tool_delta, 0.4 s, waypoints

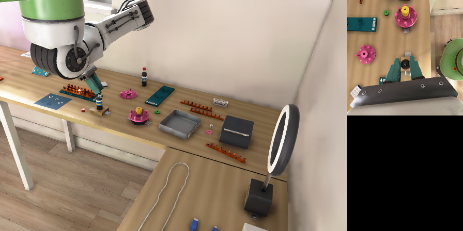R -297 565 1039, 52 85 -9, -18 0 -98, 27. Base. Camera 684, 4 55 84, 100 -7 0

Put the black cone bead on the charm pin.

R488501520500500500474 B500500500
